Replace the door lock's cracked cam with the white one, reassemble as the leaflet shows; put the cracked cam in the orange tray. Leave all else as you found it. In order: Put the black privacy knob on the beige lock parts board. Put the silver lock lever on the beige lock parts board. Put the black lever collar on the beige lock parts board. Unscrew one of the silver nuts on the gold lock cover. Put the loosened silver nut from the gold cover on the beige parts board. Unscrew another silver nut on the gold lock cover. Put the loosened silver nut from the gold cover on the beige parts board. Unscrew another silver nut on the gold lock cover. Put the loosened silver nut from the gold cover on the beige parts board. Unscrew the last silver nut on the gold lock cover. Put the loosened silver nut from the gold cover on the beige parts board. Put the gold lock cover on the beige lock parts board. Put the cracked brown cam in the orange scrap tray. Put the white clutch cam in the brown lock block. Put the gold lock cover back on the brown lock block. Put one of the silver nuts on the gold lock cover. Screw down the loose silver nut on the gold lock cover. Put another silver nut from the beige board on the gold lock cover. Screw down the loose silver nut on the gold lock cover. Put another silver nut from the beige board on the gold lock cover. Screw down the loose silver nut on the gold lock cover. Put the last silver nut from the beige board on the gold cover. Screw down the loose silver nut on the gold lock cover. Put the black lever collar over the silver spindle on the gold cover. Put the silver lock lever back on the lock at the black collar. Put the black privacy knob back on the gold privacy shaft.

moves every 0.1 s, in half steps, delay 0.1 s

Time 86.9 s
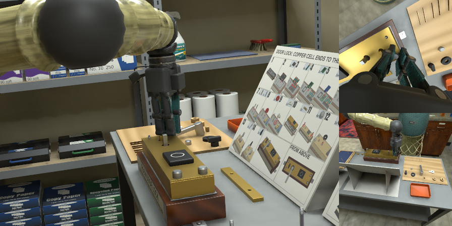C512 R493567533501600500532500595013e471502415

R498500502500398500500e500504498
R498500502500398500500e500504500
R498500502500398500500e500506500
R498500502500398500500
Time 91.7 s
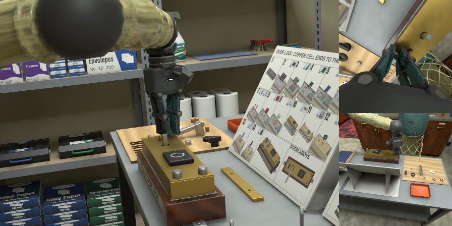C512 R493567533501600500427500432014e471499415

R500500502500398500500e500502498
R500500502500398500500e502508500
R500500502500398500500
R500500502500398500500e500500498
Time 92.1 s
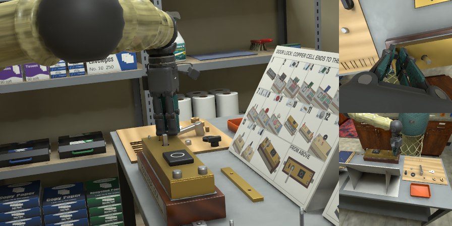C512 R493567533501600500504500400014e471499415

R500500502500398500500e500508502
R498500502500398500500e500506498
R498500502500398500500e500502498
R498500502500398500500e500502498
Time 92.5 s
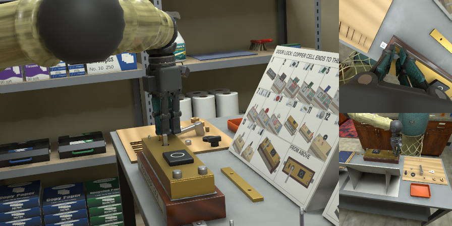C512 R493567533501600500572499431014e471500415

R498500502500398500500e500504498
R498500502500398500500e500504498
R498500502500398500500e500504498
R498500502500398500500e500502498
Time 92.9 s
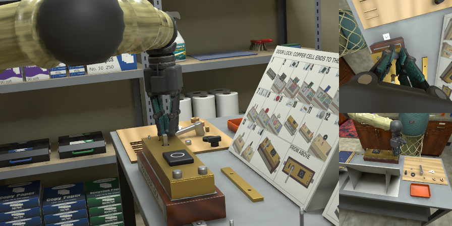C512 R493567533501600500600499500014e471501415

R498500502500398500500e500502500
R498500502500398500500e500506500
R498500502500398500500e500506500
R498500502500398500500e500504500
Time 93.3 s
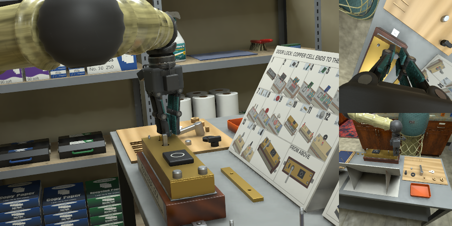C512 R493567533501600500572499569014e471501415

R498500502498398500500e503504504
R498500502498398500500
R498500502500398500500e500502498
R498500502500398502500e500506498
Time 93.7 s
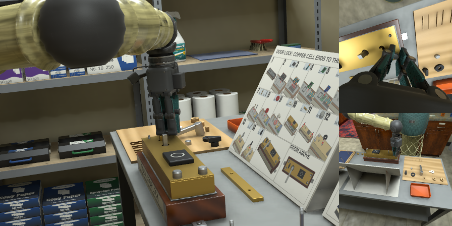C512 R493567533502600500513500599014e471502415

R498500502498400502500e503506504
R498500502500398500500
R498500502500398500500e500502500
R498500502500400500500
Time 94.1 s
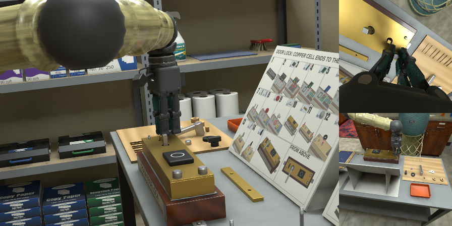C512 R493566533501600500441501581014e471502415

R498500502500432500500e500506498
R498500502500472500500
hold
hold
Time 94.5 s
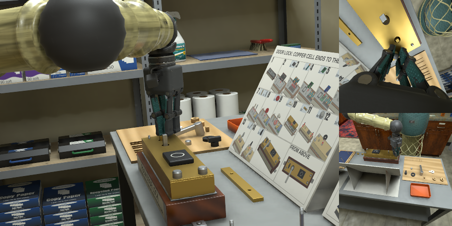C512 R493566533501600500419501559014e471503415

R498500502500502500514
R498500502500512500505
R500500502500546500500e500496500
R500500500500582500500e500498500
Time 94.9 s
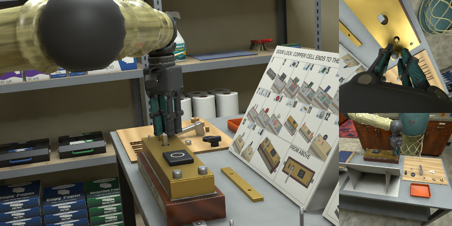C512 R493567533501600500429501570019e471502415

R500500500500600500500e500498498
R500500500500602500500e500500498
R500500502500602500500
R500500502500602500500e500496498
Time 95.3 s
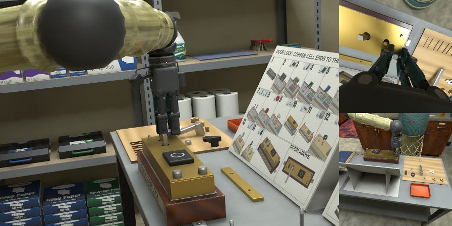C512 R493567533501600500506500600019e471501415

R498498500500602500500e500502500
R498500500500602500500e500502500
R500500500500600500500e500498500
R500500500500602500500e500500502
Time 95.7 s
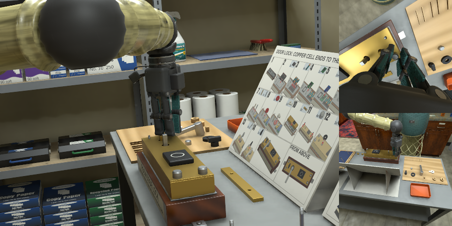C512 R493567533501600500566500575019e471502415

R500498500500602500500
R500500500500602500500e500498502
R500498502500600500500
R498500502500600500500e500498498
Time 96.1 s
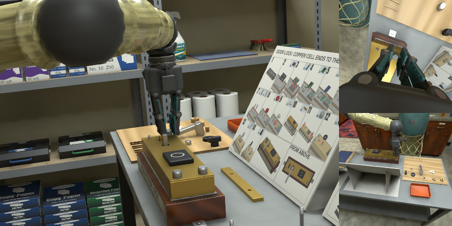C512 R493567533501600500600499499019e471500415

R498498500500602500500e500502502
R500500500500602500500
R500500500500602500500e500498502
R500500502500600500500
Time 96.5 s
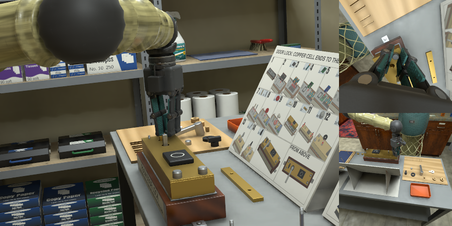C512 R493567533501600500577499437019e471500415

R500500500500600500500e500502502
R500498500500602500500
R498500500500602500500e500500502
R498500502500600500500
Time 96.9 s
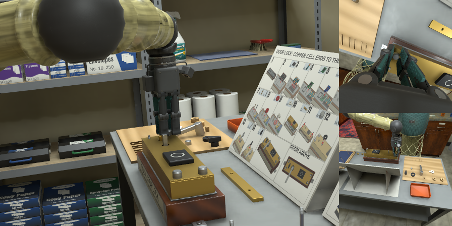C512 R493567533501600500503500400019e471499415

R500500502500600500500e500498500
R500498500500602498500e500500500
R500500500500602500500
R500500500500600500500e500496500
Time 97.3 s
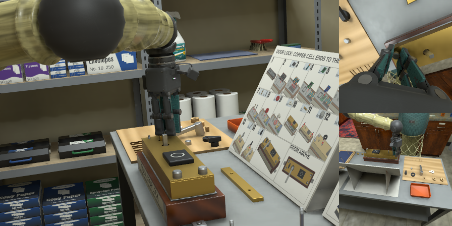C512 R493567533501600500440500420019e471498416

R500500502500600500500e500500500
R498500500500582500500
R500498500500542500500
R498498500500512500481
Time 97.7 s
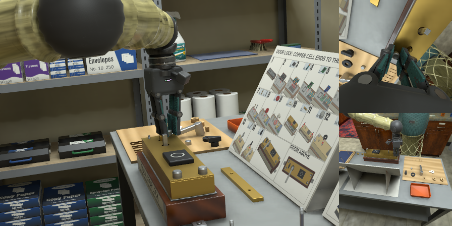C512 R493567533501600500407501464019e471497416

R498500500
hold
hold
R498500502500480500500e499506496
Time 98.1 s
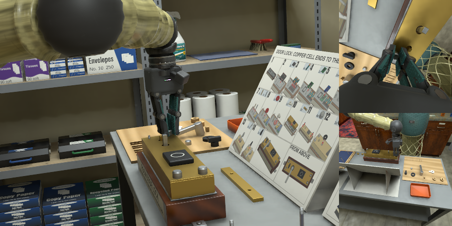C512 R493567533501600499407501463013e471497416

R498500502500440500500e499508496
R498500502500410500500e500506498
R498500502500400500500e500504498
R498500502500398500500e502508502
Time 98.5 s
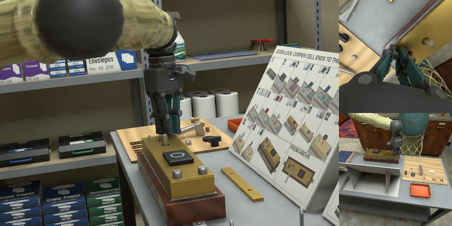C512 R493567533501600500440500420013e471499415

R498500502500396500500
R498500502500396500500e500502500
R498500502500396500500e500510502
R498500502500396500500
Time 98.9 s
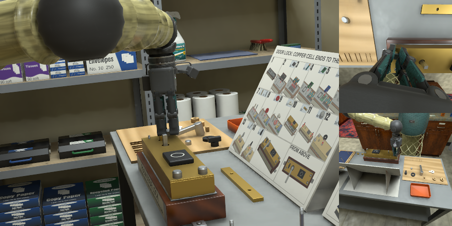C512 R493567533501600500513500401013e471500415

R498500502500398500500e500500500
R498500502498398500500e503508504
R498500502498398500500
R498500502500398500500e500504500
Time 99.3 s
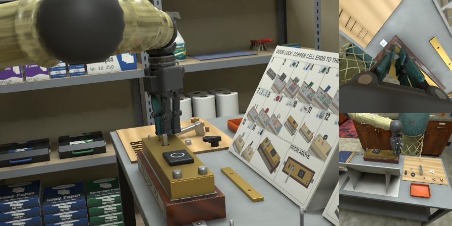C512 R493567533501600499578499438013e471500415

R498500502500398500500e500512502
R498500502500398500500
R498500502500398500500e500502500
R498500502498398500500e503506504
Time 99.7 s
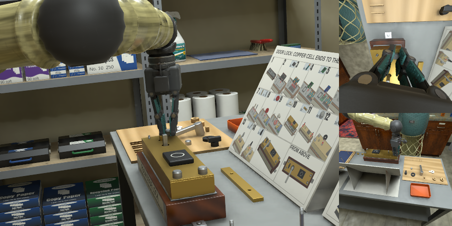C512 R493567533502600500600498509013e471501415

R498500502500398500500
R498500502500398502500e500500502
R498500502500398500500e501508504
R498500502500398500500e500508500
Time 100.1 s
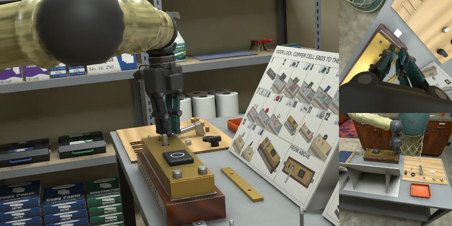C512 R493567533501600500565499576013e471501415

R498500502500398500500e500504498
R498500502500398500500e500504500
R498500502500398500500e500504500
R498498502500398500500e500502500
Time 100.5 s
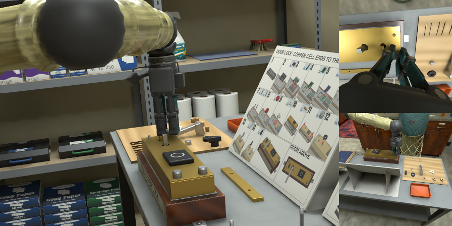C512 R493566533501600500485500599013e471502415

R500496502498398500500e503502504
R500496502498398500500
R498496502500402500500e500502502
R498498500500432500500
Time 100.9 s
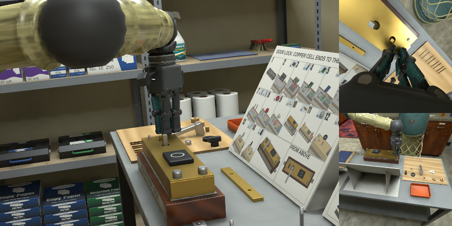C512 R493566533502600499423502564013e471502415

R500498500500472502500
hold
hold
hold
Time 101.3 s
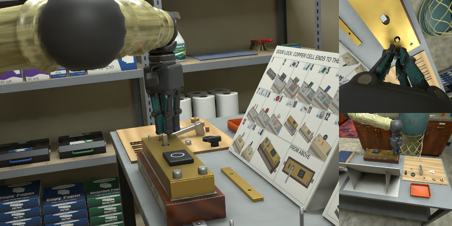C512 R493566533501600499420501559013e471502415

hold
hold
R498498500
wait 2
R500486500500502500505
R499470504500508500500
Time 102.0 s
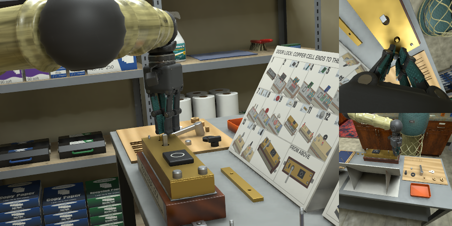C512 R493565533501600499420501560013e471501415

R499458518500532498500e507482515
R498458535500560500500e512478526
R499474545500580500500e519484541
R500494549500590500500e519486543
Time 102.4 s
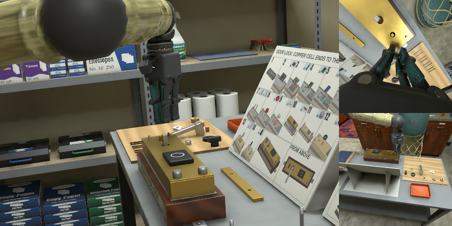C512 R493557539501600500449501586013e473497421

R498510551500594500500e520494545
R496518551500594500500e520500547
R498524551500594500500e520504547
R498528551502594498500e518506548
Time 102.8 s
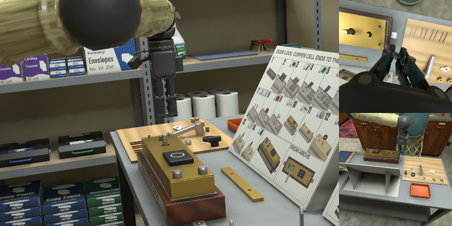C512 R493560550500600499517501598013e478497431

R496534551502594498500e518514546
R498538551500594500500e518518546
R498544551500596500500e517514552
R496550551500594500500e515518552
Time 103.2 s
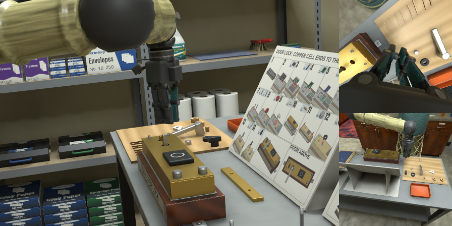C512 R493567560500600499572500570013e482500442

R496552549502590498500e514528546
R499556543502584498500e511532545
R499554533502562500500e510528533
R497548521500540500500e506528523
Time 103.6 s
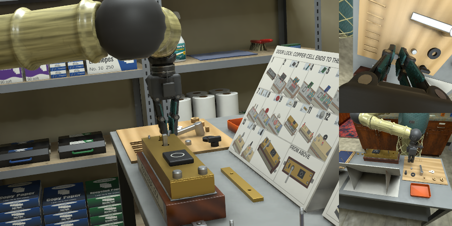C512 R492581570500600500600500509013e485506452

R500530510500520500500e504518510
R496522503
R500506500
hold
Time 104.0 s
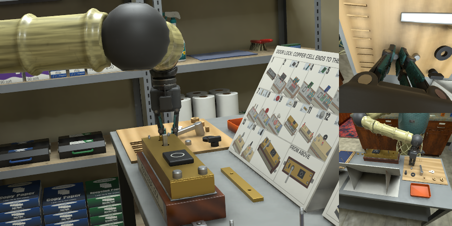C512 R492586572500600500600500500013e485509453

R500500500
hold
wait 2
R500500500500500500515
hold
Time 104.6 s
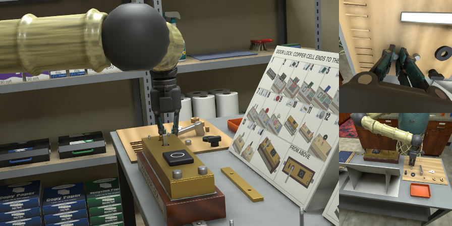C512 R492586572500600500600500501017e485509453

hold
hold
R498496500
R500484500
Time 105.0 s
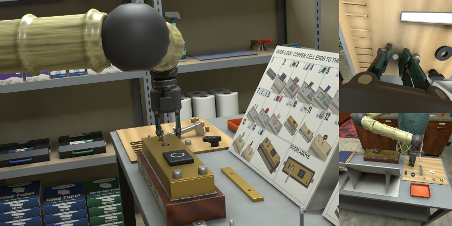C512 R492586572500600500600500500029e485508453

R500470500
R501450492500508500500e498474486
R500434478500520500494e493470471
R502432453500540500500e487468445
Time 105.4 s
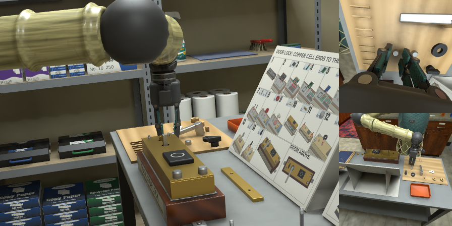C512 R492577570500600500600500496028e484503450

R503442431500556500500e480470428
R507446418500568500500e474464419
R504456412498574500500e472476415
R505464410498576500500e467480412
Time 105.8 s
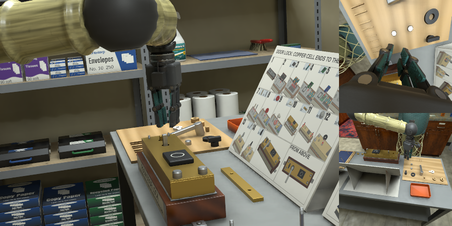C512 R493565555501600500589499455023e479497434

R505468406500578502500e461480411
R505472406500578502500e457484410
R507474406498578500500e455486414
R505478406498580500500e454490420
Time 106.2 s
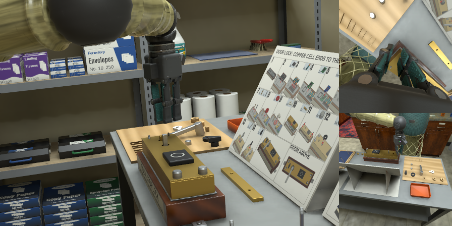C512 R494558532501600501543500410023e470493414

R505480406498580502500e450492421
R504482404500580502500e444492420
R506486404500580500500e443500424
R505486406498580500500e441498425
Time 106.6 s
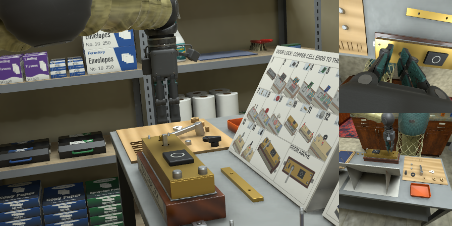C512 R495554514501600501491501400023e458492397

R505490406498580502500e440502429
R506492404498580500500e436504430
R506494402498582500500e434508434
R504498404500580500500e433510438
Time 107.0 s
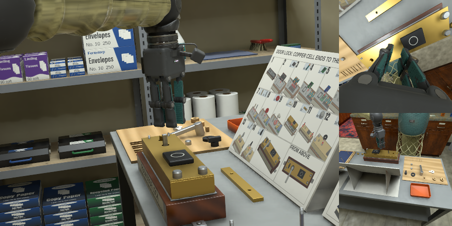C512 R496552493501600500436501423023e443493382

R505502406500580500500e434510444
R505508406498580500500e434516446
R505516408498580502500
R504528414500574502500
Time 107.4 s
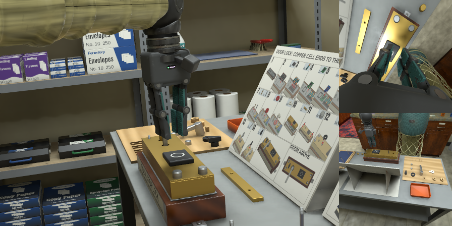C512 R497554472501600500404501474023e429496370

R502538429500560500500
R503538455498538500500
R501530480498518500500
R501516496
